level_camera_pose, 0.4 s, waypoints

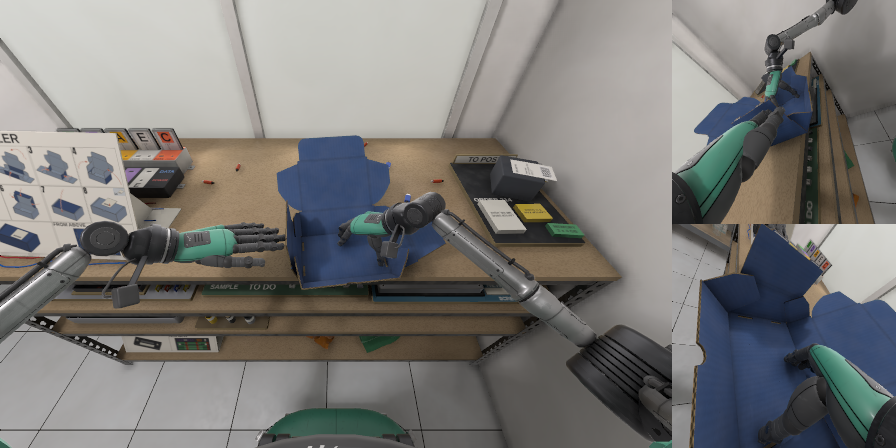R 63 500 372, -2 100 2, -83 -3 55, 96, tips 17 -11 123, 21 104 125, 3 108 125, -12 107 121, -28 104 103. L -197 439 276, 23 97 10, -88 25 -42, 31, tips 56 -104 74, 27 -144 96, 4 -155 101, -18 -147 96, -40 -123 85. Base. Head 0 42. Camera 1335, 0 73 68, 100 0 0
R516625343498600502417497555096t500500500i500500500m500500500r500500500l500500500 L451610319523597510412525458031t500500500i500500500m500500500r500500500l500500500 B500500500 E500500

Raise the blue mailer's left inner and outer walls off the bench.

R516628343499600499416500554088t498503500i500502500m503497501l500502500 L468610328523597507409524467032i501499499m500497497
